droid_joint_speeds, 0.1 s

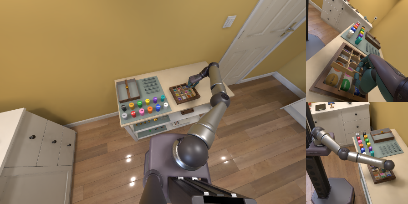R joints 39 98 91 27 -56 103 -114, 624 -160 73, -3 10 -99, -26 96 10, 0, tips 17 37 106, 19 51 109, 7 45 62, -10 43 56, -22 42 51. Torso joints 741. Base. Camera 11 155 811, 51 2 -86, 4 -100 0

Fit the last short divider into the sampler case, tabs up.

[-0.01, 0.05, 0.05, -0.02, 0.05, -0.01, -0.10, 1.00, 0.000, 0.000, 0.000, 0.000, 0.000, 0.000, 0.000, 0.000, 0.000, 0.000, 0.000, 0.000, 0.000, 0.000, 0.000, 0.000, 0.000, 0.000, 0.00]
